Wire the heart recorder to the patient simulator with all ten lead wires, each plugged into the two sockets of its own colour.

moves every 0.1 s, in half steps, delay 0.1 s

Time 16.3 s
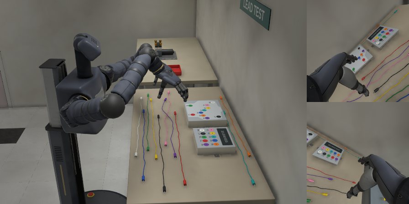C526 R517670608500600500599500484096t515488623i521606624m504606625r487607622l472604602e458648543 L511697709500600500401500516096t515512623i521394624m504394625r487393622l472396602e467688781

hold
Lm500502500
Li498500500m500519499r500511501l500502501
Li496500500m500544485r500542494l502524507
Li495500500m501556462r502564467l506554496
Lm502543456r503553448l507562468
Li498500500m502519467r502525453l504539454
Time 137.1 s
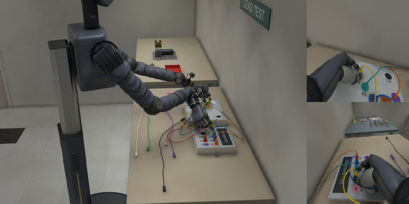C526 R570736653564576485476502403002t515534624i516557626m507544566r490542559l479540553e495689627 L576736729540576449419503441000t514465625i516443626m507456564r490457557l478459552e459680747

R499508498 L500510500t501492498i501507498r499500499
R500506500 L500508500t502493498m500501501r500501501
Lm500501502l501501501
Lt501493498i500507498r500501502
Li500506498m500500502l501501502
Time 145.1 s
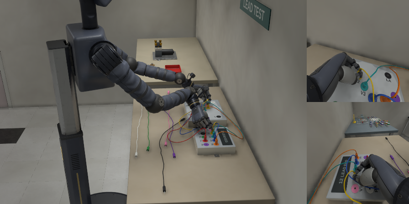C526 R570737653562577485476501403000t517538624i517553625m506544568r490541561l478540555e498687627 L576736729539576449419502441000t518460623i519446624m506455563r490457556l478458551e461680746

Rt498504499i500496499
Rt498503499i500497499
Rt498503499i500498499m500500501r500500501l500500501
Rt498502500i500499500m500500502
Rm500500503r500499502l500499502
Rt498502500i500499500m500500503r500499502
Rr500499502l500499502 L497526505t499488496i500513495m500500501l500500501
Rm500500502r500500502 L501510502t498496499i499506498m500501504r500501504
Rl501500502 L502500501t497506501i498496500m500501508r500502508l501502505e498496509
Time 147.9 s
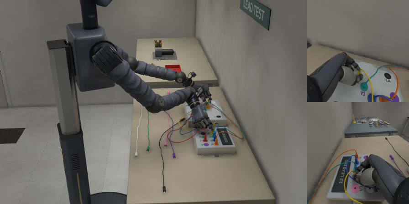C526 R570737653562577484475500403000t517538625i517554625m506544572r490541564l479539558e498687627 L576735729538578449419501441002t515466625i516440626m506457574r490459566l478461559e461679746

Lt500498500i500502500
Lt500494498i501507498r500500499
L504506501t500493498i501508498m500500497r500500497l500500497
L504508501l501500497
L504510501t500495498i501505498m500500497r500500497
L506512500t500496499m500500497r500500497l501499498
L506518500i501504499m500500497l500499498
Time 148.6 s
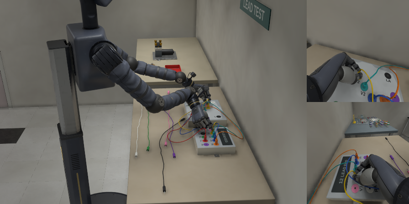C526 R570737653562577484475500403000t517538625i517554625m506544572r490541564l479539558e498687627 L576735729538577449419501441000t515462624i516445625m506457571r490459563l479461557e461679746

L504522501t500495499i501505499m500500497r500499498
L502528501t500491497i501508497m500500497r500499498l500500498
L502532501t499493498i501507498r500499498
L501536502m500499498l500499498
L501538502t497494498i500505498r499499498
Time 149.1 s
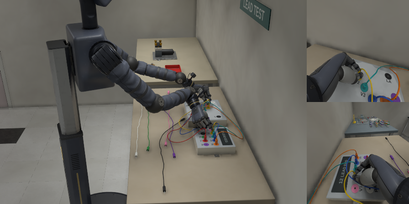C526 R570737653562577485476500403000t518537625i517554625m506544572r490541564l479539558e498687627 L577736729539577449419502441000t518462624i517445625m506457567r490459559l479460554e462679745

Lt498495498i500504498
Lt497495499i500503499r499500500l500501501
Lt497494499i500504499m500500501r500501502
Lt497492498i500506498
R506520500r500500501 L501526502m500500502l501500501
R504506499t497499499i499502500m500500501l500500501 L504512501t497496498i500502499m500500502r500500502l501500502
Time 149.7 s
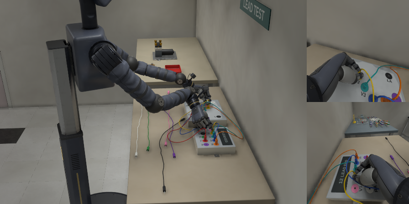C526 R570737653562577485476500403000t518537625i517554625m506544572r490541564l479539558e498687627 L577737729539577449419502441000t518463625i516446625m506456567r490459560l478460554e462679745

R502492499t498495499i499507500m500500502r500500502 L506498500t497503499i499495500m500502504r500501503l500500503
R504490499t498492500i499510500l500500501 L506494500t498507500i499490501m500500503r500502504l500500503
R499488498t499493500i499509500r500499501 L501490502t498507500i498489501m500500502r500502503l500500503
R481474497498498501500 L485474514502502499500t499505500i499493501m500500502r500500502
R466458497495494505500 L470458527506504500500m500501503r500500502
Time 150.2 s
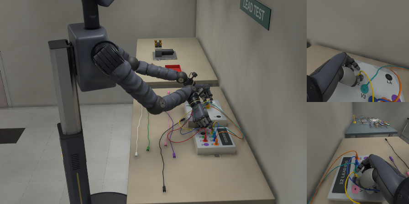C526 R570734653561578485476500403008t515530624i516563625m506544574r490540566l479539559e498688625 L577735730537578449419500441009t515470624i515437625m507456571r490461564l478460558e462679746

R460454492487484514500e455532494 L460452534518506503500t499500500l500501501
R465458485479476522500e429540512 L457456533526510505500t500499500m500500502r500499501
R464464477473472528500e427538512 L455460533533514507500r500499501
R463462471468466534500e436530501 L450462537541518507500l501500501
R460466468465460537500e445526490 L446464538546520508500
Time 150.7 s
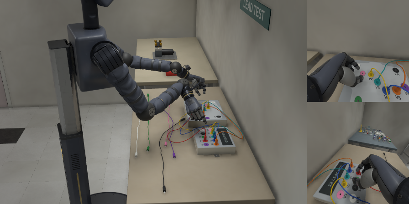C526 R558722649546587482501479402010t515529624i515564625m506544574r490540566l479539559e482697624 L564723741529590469413511452010t515471624i515435626m507457574r490460566l478461559e450675762

R459470466465458539500e453522480 L442468539546520508500
R459474466465458539500e461520473 L440472539546520510500
R459478466463460537500e468518465 L440478539546520510500
R459484466463460537500e474516459 L440482539546520510500
R459486466465460539500e474514458 L440486539546520508500
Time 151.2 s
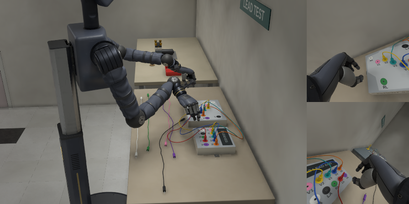C526 R546715639523591466548459422010t515529624i515564625m506544574r490540566l479539559e472703616 L548716753520598506405521476010t515471624i515435626m507457574r490460566l479461560e440667774

R457490466465458539500e459514466 L439488542546520508500
R457492466465458539500e452514470 L437492542546518510500
R455496467463460539500 L435494543546518510500
R455500465463460539500 L435500543546520508500e454470527
R455506465466458541500 L435506543546520508500
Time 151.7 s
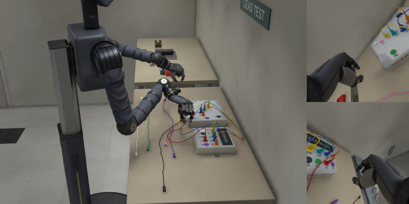C526 R535713630509583446582463457010t515529624i515564625m506544574r490540566l479539559e464705608 L533713765517590541402519499010t515471624i515435626m507457574r490460566l479461560e431662781

R453510465466460541500 L436510545548518507500
R453516467467462538500 L437516542546518508500
R456522471470464533500e467496449 L442524539542518509500
R464528477475470528500e457498464 L453530534533514507500
R477534484485482519500e457500481 L467536524520508505500
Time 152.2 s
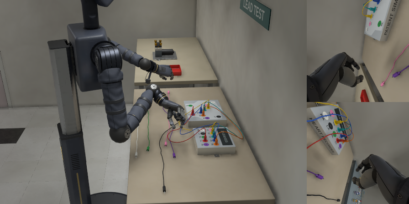C526 R523716621506567426599488498010t515529624i515564625m506544574r490540566l479539559e458705591 L517716777522568570403508522010t515471624i515435626m507457574r490460566l479461560e418656786

R487532489492492508500e467500493 L479534514509504502500
hold
hold
L502500499
R500500500
hold
